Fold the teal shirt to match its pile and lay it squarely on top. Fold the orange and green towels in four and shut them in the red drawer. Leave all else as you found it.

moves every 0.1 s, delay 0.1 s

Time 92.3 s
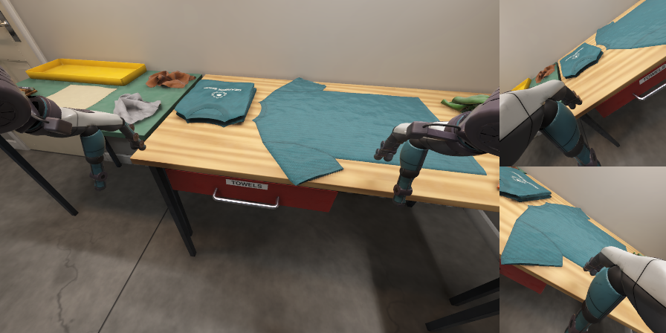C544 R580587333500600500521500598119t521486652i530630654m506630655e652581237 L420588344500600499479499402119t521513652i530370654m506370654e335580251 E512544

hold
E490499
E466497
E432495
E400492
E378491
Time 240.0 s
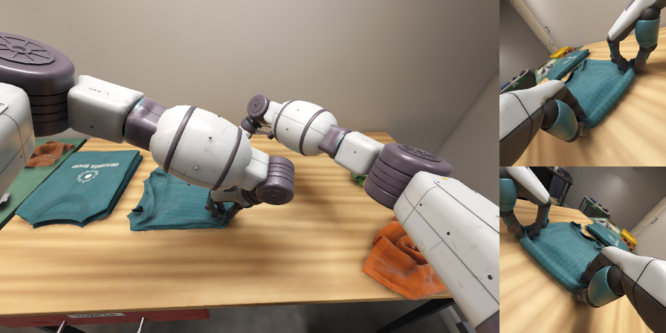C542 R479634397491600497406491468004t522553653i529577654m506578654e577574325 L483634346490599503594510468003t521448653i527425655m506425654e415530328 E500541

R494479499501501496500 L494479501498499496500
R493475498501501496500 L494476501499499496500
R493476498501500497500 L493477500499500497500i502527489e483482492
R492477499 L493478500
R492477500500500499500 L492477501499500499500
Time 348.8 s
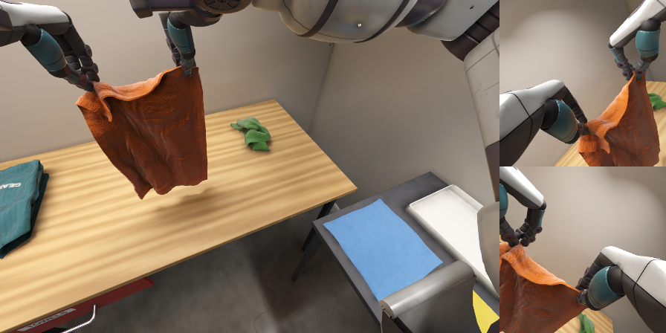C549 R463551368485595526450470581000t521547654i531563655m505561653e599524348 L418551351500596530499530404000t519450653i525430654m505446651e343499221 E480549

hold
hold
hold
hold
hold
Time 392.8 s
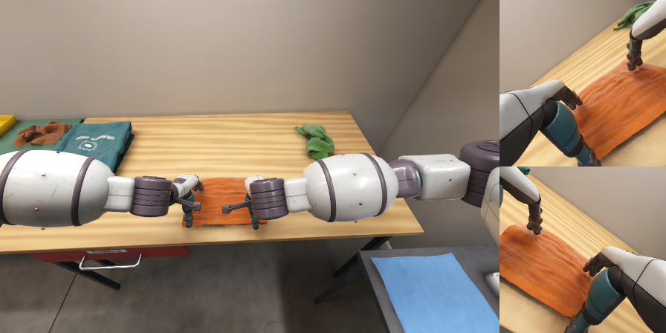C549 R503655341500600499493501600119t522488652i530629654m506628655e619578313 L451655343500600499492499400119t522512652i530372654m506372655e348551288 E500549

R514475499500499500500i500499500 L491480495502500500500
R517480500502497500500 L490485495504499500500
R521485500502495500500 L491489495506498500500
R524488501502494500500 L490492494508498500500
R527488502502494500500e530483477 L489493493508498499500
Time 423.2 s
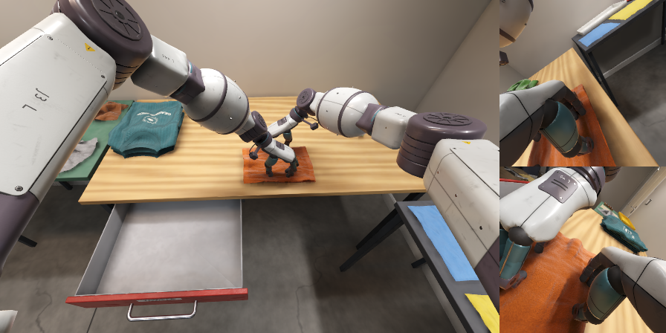C549 R528665419500600500400500496050t521522653i530593654m506592654e594573328 L530665385500600500400500496050t521477653i530407654m506407655e442529339 E500549

hold
Rt500504500i500498500m500497500 Lt500497500i500503500m500504500
Rt500505500i500496500m500495500 L500503500t500495500i500504500m500505500
Li500504500m500505500
R501504500t500504500i500496500m500495500 Lt500495500i500504500m500505500
Rt500504500i500497500m500495500 Lt500496500i500504500m500505500
R501503500t500504500i500497500 Lt500496500i500504500m500505500
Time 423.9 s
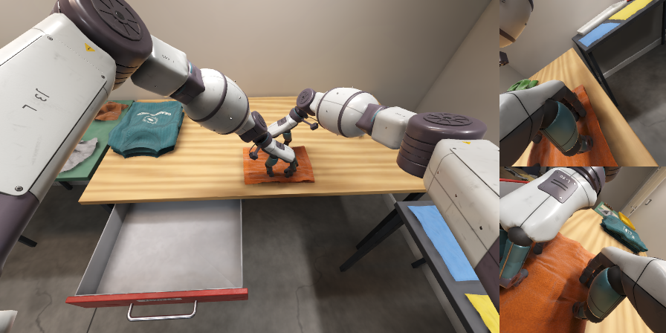C549 R528665419500600500400500496043t521526653i530590654m505588654e594573328 L530665385500600500400500496042t521474653i530411654m506411654e442529340 E500549

Rt500505500i500497500m500495500 Lt500495500i500504500m500505500
Rt500505500i500497500m500495500 Lt500495500i500504500m500505500
Rt500505500i500497500 Lt500495500i500504500m500505500
R500504501t500505500i500497500m500495500 Lt500494500i500505500m500505500
Rt500505500i500497501 Lt500494500i500505500m500505500
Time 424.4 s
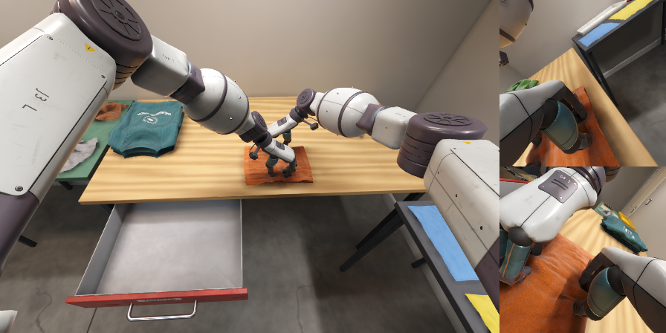C549 R529665419500600500400500496032t521531653i530586654m505581654e594573328 L530665384500600500400500496032t521469654i530416654m506418655e442529340 E500549

Rt500505499i500497500m500495500 L499504501t500494500i500505500m500505500
R501503500t500506499i500496500m500495500 Lt500494500i500505500m500505500
R501504500t500505500i500495500m500495500 Lt500493499i500505500m500505500
Rm500495500 L500503500t500493499i500505500m500505500
Rt500504500i500496500m500495500 Lt500493499i500505500m500506500
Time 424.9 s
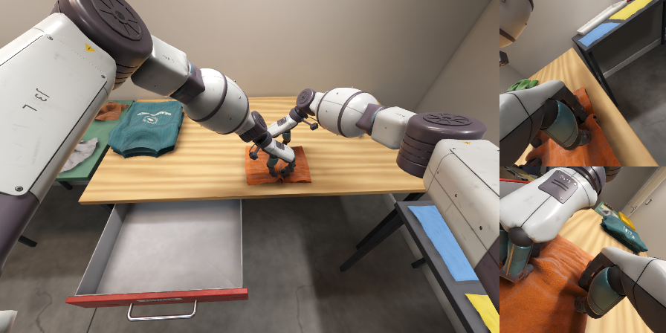C549 R528665419500600500400500496021t521537653i530581654m505575654e594573328 L530665385500600500400500496018t521463654i530423655m506425655e442529340 E500549

Rt500506500i500495500m500495500 Li500506500m500506500
Ri500495500m500494500 Lt501494500i500506500m500506500
Rt500506500i500495500m500494500 L499504501t501499499i500507499m500506499
Rt500508499i500494499m501494499 Lt501499499i500508499m500507499
Rt500503499i500494500m501493499 Lt500496499i500503499m500502499
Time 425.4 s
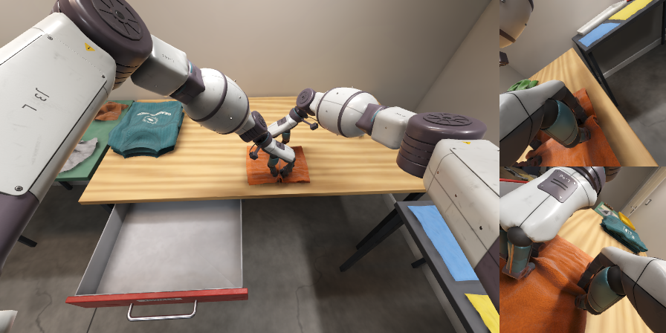C549 R528665419500600500400500496012t521540654i529575655m505569655e594573328 L530665385500600500400500496010t521460654i530429655m506431656e442529340 E500549

Ri500494500m500498499 L499504500t501481495i500510496m501505497
Rt501511497i500495498m500496498 Lt503467489i499518492m501509495
Rt503526492i500487494m501492496 Lt505458482i499525488m501513493
R502504501t505539485i499479490m501488494
Rt506541482i499476489m501487493
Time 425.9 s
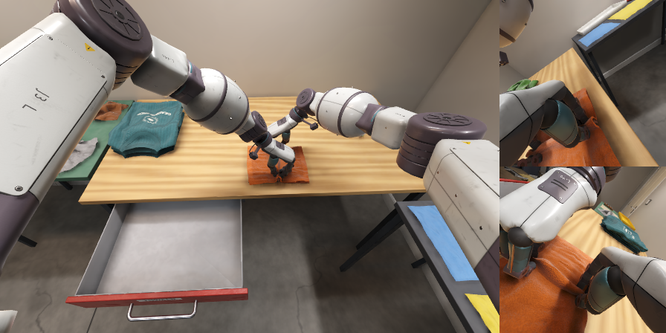C549 R528665419500600500400500496006t521542654i530571654m506566655e594573328 L530665385500600500400500496004t521457653i529432654m506433655e442529340 E500549

hold
Rm501487493 Li500525489m501514493
hold
R500504501t507539482 Li500525488
L500504500t505461482m501514493
hold
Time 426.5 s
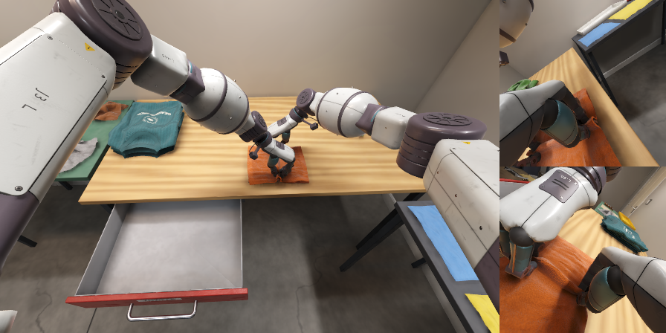C549 R528665419500600500400500496002t519545653i525569653m505566654e594573328 L530665385500600500400500496003t522457653i530433655m506433654e442529340 E500549

Li500525488
hold
hold
R501505501
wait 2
R501500501 L500500500
R501494501 L500494501e494497499
R500487501 L500487501500499499500e489493498
R500480501 L499481500e489490498
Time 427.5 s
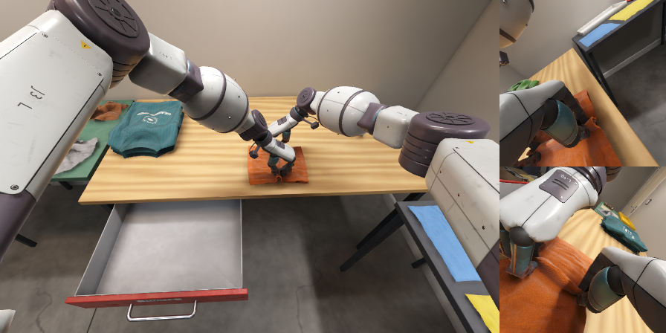C549 R529664419500600500400500496002t519545653i525569653m505566654e595573327 L530663384500600500400500496003t521456653i528432655m505434654e441528339 E500549

R500476500 L500478498e490488498
R500477499 L500478498e491489498
R501479500 L500479499e491490498
R500478501 L501478501e491489497
R500479501 L500479500e491490497
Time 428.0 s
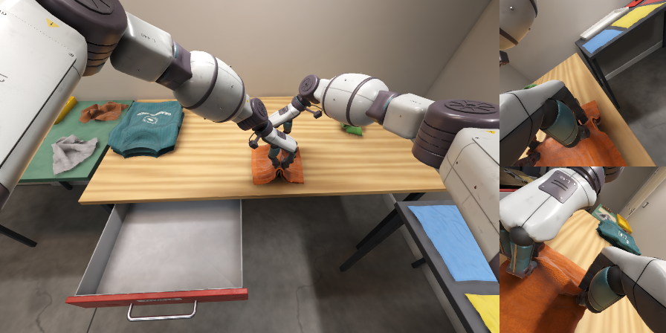C549 R529651419501600500400501496002t519545653i525569653m505566654e599566328 L530651385500600500400500495003t521456653i528432655m505434654e435522338 E500549

R500479500 L500479499e490491497
R500478500 L500478499e490490497
R500478500 L500478499e490491497
R500479500 L500478499e489492497
R500477501 L500478500e489492497
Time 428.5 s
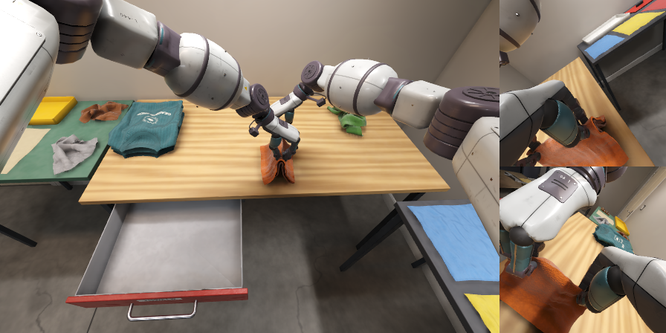C549 R529640419501600500400501496002t519545653i525569653m505566654e602560328 L530640385500600500400500495003t521456653i528432655m505434654e430517336 E500549

R500478500 L500478499e490492497
R500479500 L499479499
R500481501 L500481500
R500487500 L501487499
R500494500 L501495499
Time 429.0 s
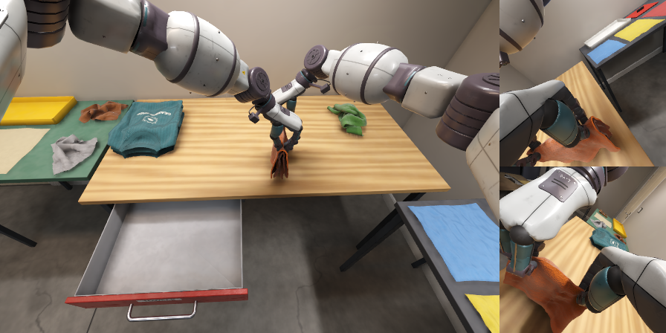C549 R529628419501600500400501496002t519545653i525569653m505566654e604554327 L530628385500600500400500495003t521456653i528432655m505434654e426510334 E500549

L500498500
hold
hold
hold
hold
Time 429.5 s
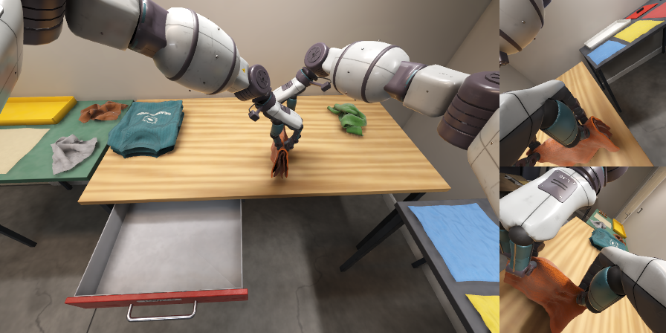C549 R528627419500600500400500496002t519545653i525569653m505566654e604553327 L530627384500600500400500495003t521456653i528432655m505434654e426509333 E500549

hold
hold
hold
hold
hold
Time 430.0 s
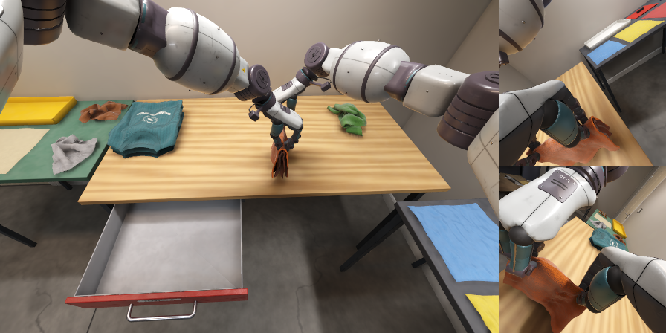C549 R528627419500600500400500496002t519545653i525569653m505566654e604553327 L530627384500600500400500495003t521456653i528432655m505434654e426509334 E500549

hold
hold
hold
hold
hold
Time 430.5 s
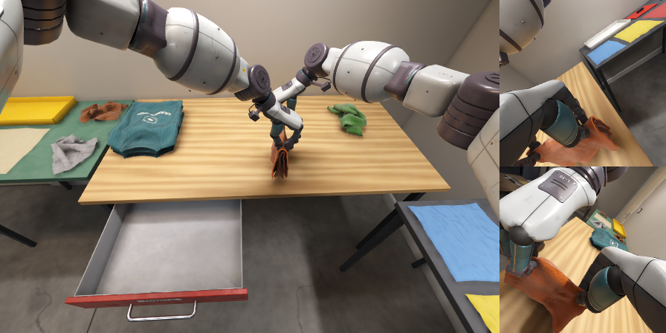C549 R528627419500600500400500496002t519545653i525569653m505566654e604553327 L530627384500600500400500495003t521456653i528432655m505434654e426509334 E500549

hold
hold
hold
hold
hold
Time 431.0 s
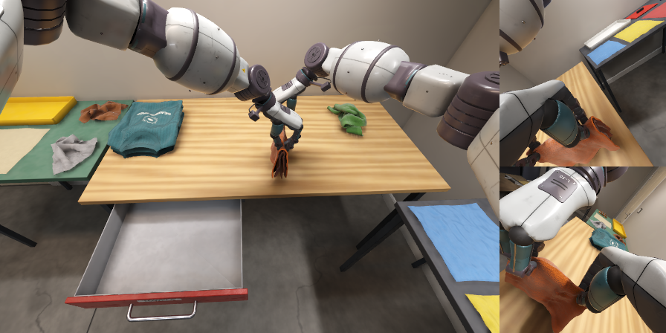C549 R528627419500600500400500496002t519545653i525569653m505566654e604553327 L530627384500600500400500495003t521456653i528432655m505434654e426509334 E500549

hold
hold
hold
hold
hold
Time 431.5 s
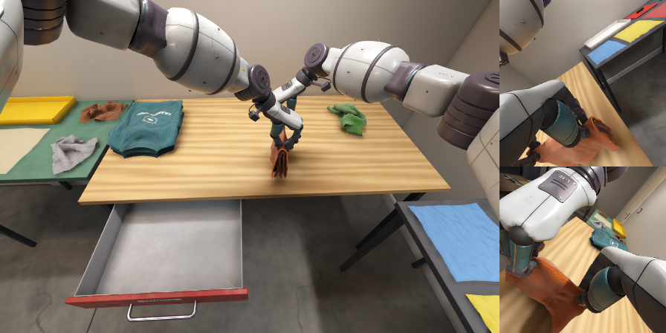C549 R528627419500600500400500496002t519545653i525569653m505566654e604553327 L530627384500600500400500495003t521456653i528432655m505434654e426509334 E500549

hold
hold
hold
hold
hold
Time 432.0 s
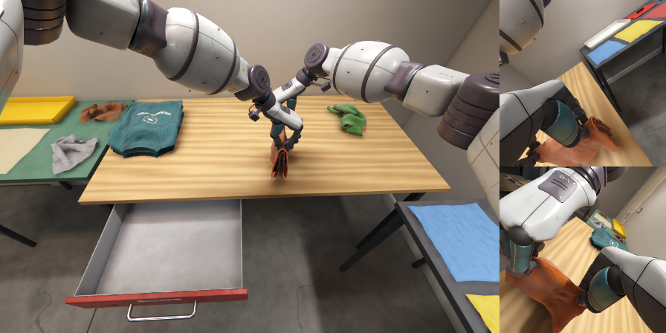C549 R528627419500600500400500496002t519545653i525569653m505566654e604553327 L530627384500600500400500495003t521456653i528432655m505434654e426509334 E500549

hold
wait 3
R495499496 L495500495
R488499491e502495499 L488499490500500499500
R480498485500500499500e502492499 L480498485500500498500
R474497481501500498500 L474497481500501498500
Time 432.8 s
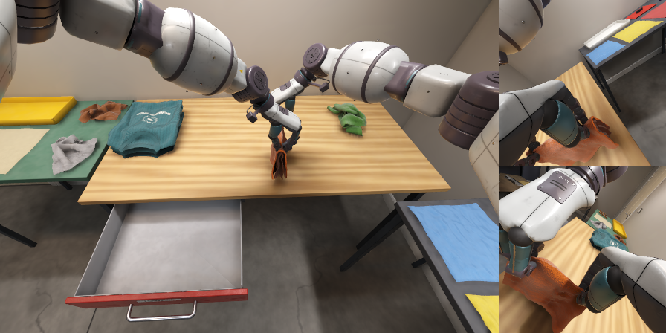C549 R526628417500600500400500496002t519545653i525569653m505566654e605553327 L527628382501600500400501495003t521456653i528432655m505434654e423509333 E500549

R472499478500500498500 L473499478500501498500
R473499478500500498500 L474499477499500497500
R475499478500500498500e501491500 L476499477t505461483
R476499477500500498500e501490500 L476500477499500498500
R476498476500500498500e500491500 L477499477500500498500
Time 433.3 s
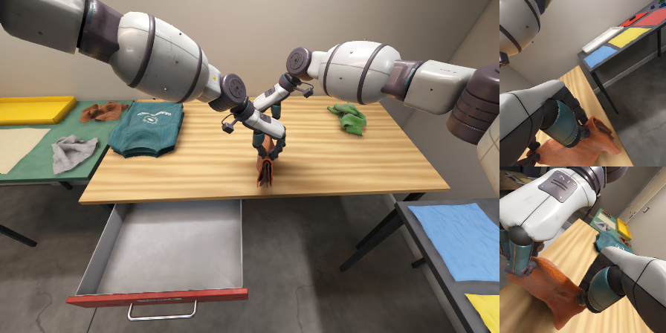C549 R513627406505600500400505496002t519545653i525569653m505566654e606549327 L514627372505600500400505495003t521456653i528432655m505434655e407506328 E500549

R477500476e500492501 L477500476500500498500m502514493
R477499475500500499500 L478499475500501498500
R479500475500500498500 L478500474499501498500
R480499475500500498500 L480499475499500498500
R480499475500500498500 L480500475500500498500
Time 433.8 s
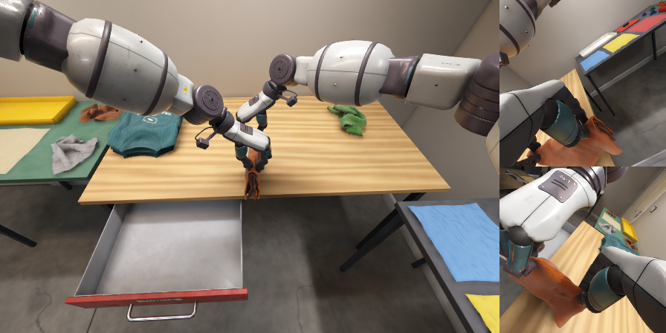C549 R501626393508600500400508496002t519545653i525568653m505566654e606544327 L502626358509600500400509496003t521456653i528432655m507433655e392505320 E500549

R480501472500500497500e494489502 L480501472500500497500
R479501471500500497500e492486503 L480500471500500497500
R478500470500499497500e491486504 L479500470499500497500
R479503468500500497500e491489504 L479502468499500496500
R479502468500500497500m501487494e490488504 L479502468500500496500
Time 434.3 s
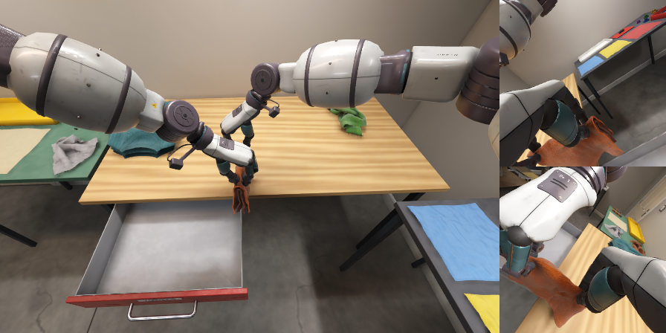C549 R490627379513599501401513496002t519545653i525568653m505565654e603538329 L492627344514599501401514496003t521456653i528432655m507433655e377506311 E500549

R480500468500500497500e489487504 L480501468500501497500
R482502467500500497500e488489505 L482503467499501497500
R484502469500500497500t507540482i504478491e489489504 L484504468499500497500
R486503471500500497500e487489504 L486503470500500497500
R488503473500500497500 L489503472500500497500m500515492
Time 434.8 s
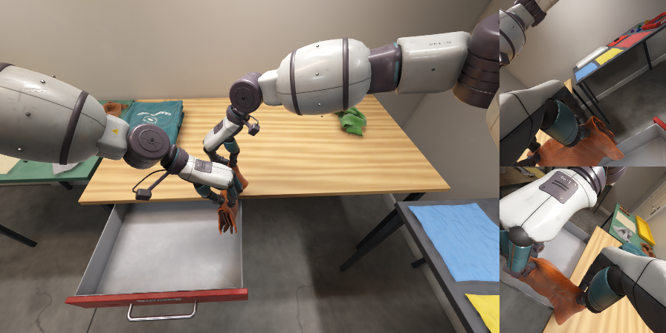C549 R481628361519598501402519496002t519544653i526568653m504564654e597532331 L482628327520598501402520496003t521455653i528432655m507433655e361511298 E500549

R492505475500500497500m503487493 L492504475499500497500
R495506478500500497500i501479490 L495506478499500497500
R498511480500500497500 L498511480500500497500
R499519481t506541481e491501503 L500519481500500497500i500527487
R500527482500500498500i497480491 L500527482
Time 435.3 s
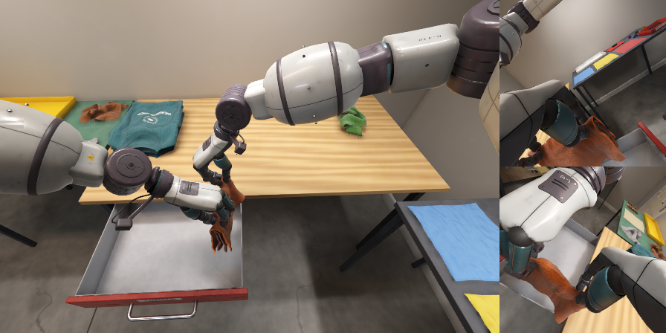C549 R477631348525597502403525496001t521544654i532566653m506565654e592529333 L478631314525597501403525496003t521455653i528431655m506433655e352517290 E500549

R500531485500499498500 L499532484500500498500
R500536487500499497500 L500535487500500497500
R500536490500500498500e488516505 L500535490
R500534493e490515504 L500534493500500498500
R502531496 L501531496
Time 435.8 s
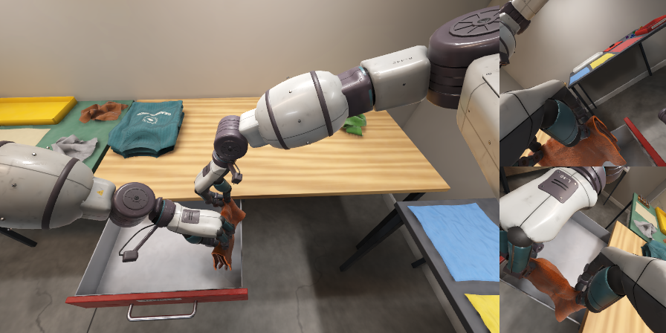C549 R477648340529596501404529496000t521544654i533565653m506565654e586535335 L478648305529596501404529496002t522455653i531432655m506433655e349535289 E500549

R502526497 L501526497
R501518499 L501518499
R501510500 L501510499
hold
R500500500
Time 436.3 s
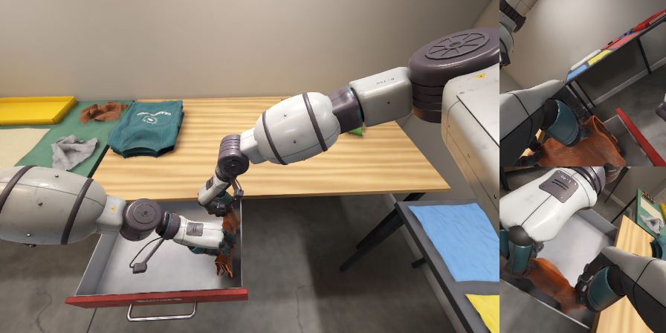C549 R477660338529596501404529496000t521544654i533565653m506565654e585542335 L479660304530595501405530496002t522455653i531432655m506433655e348547289 E500549

hold
L500500500
hold
hold
hold
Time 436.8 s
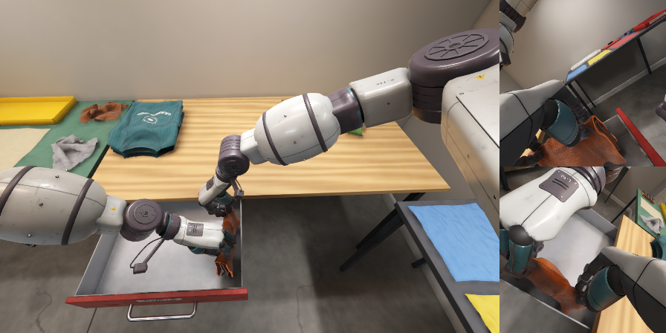C549 R478660339529596502404529496000t521544654i533565653m506565654e585542335 L479660304530595501405530496002t522455653i531432655m506433655e349547289 E500549

hold
hold
hold
hold
hold
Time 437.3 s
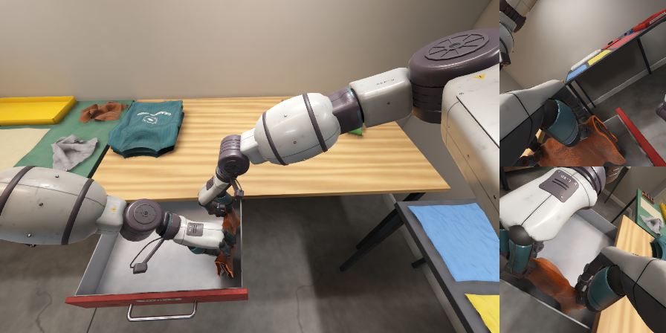C549 R478660339529596502404529496000t521544654i533565653m506565654e585542335 L479660304530595501405530496002t522455653i531432655m506433655e349547289 E500549

hold
hold
hold
hold
hold
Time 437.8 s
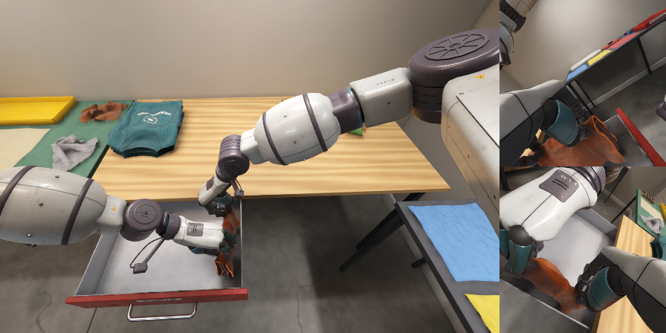C549 R478660339529596502404529496000t521544654i533565653m506565654e585542335 L479660304530595501405530496002t522455653i531432655m506433655e349547289 E500549

hold
R499504500500500499500 L500504500
R499509500 L499509500
R498514500 L498513500
R496515500500499499500e490508502 L496515501
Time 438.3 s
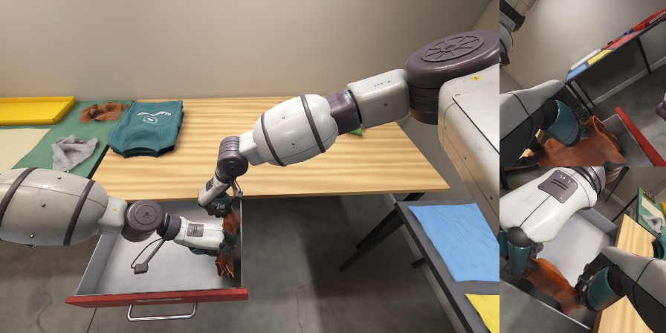C549 R477662338529596501404529496000t521544654i533565653m506565654e584544336 L479662304530595501405530496002t522455653i531432655m506433655e349549289 E500549

R492514500500499498500e484506503 L493514500
R489512500500500497500e481506504 L490512500501500498500e488522476
R485511499500500497500e478506505 L485510499501500497500e482526466
R482510498500500497500e477508505 L481510498500500497500
R482508499501500497500e481515502 L480509500500500496500
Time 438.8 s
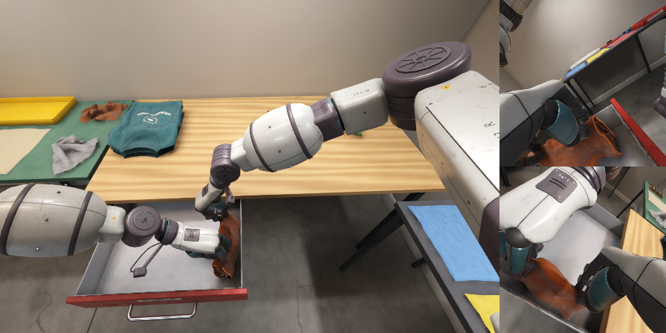C549 R473669338533595501406533495000t521544654i533565653m506565654e575548337 L474669304532595501405532496002t522455653i532432655m506433655e344559280 E500549

R483509500501500497500e486523500 L482509500501500496500
R484511499500500497500e488529499 L483511499501500497500
R484511499500500497500e487529498 L484510499500500497500
R484509500501500497500e484520499 L484510500500500497500
R484510499501499497500e479511500 L484511499500500497500
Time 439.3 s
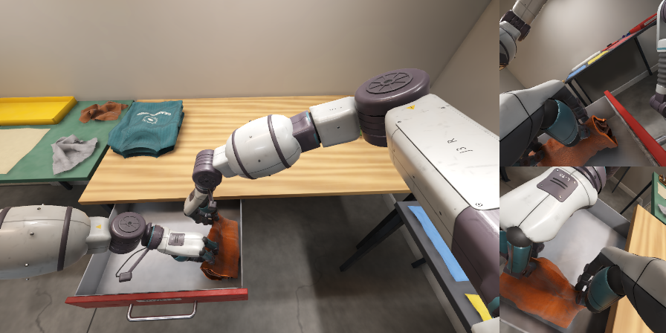C549 R464674338538592501408538496000t521544654i533565653m506565654e567560337 L465674304537593502407537496002t522455653i532432655m506433655e338568264 E500549

R484511498501499497500 L484512499500500497500
R485511499501500497500 L485510500501500496500
R486512499500500497500m501486493 L486512499500500496500
R486512499500500497500 L486512499500500497500
R486512500500500496500m500486493 L485512500500500497500
